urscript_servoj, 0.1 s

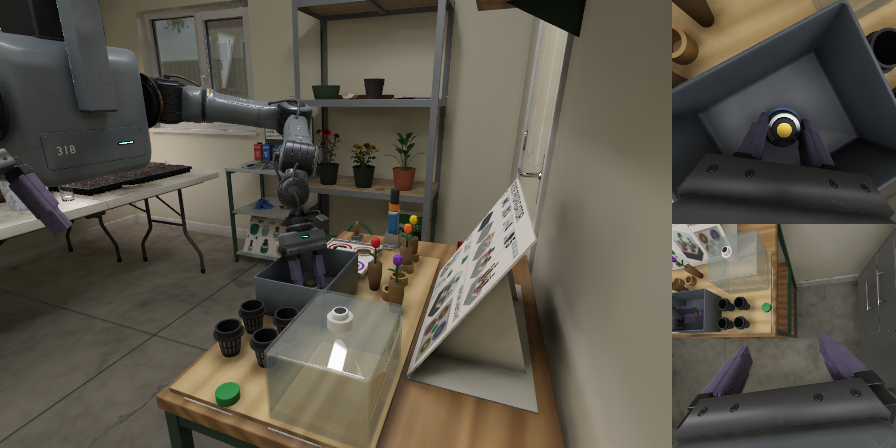R joints 34 94 -11 141 -75 7 -43, 383 -334 286, 44 21 -87, 16 -98 -15, 94. L joints 80 39 -99 103 -55 -19 -71, 516 113 43, 29 -24 -93, -63 -77 0, 42. Torso joints 550. Base. Camera 850 -554 436, -36 88 -32, 93 38 0
servoj([0.6002, 1.6435, -0.1917, 2.4628, -1.3142, 0.1304, -0.7568]) # right
rq_move(0) # right
servoj([1.3980, 0.6752, -1.7335, 1.8032, -0.9648, -0.3382, -1.2396]) # left
rq_move(140) # left
set_torso([0.550])
set_base([0.000, 0.000, 0.0000])

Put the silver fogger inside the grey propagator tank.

servoj([1.3965, 0.6751, -1.7344, 1.8021, -0.9628, -0.3390, -1.2410]) # left
rq_move(110) # left
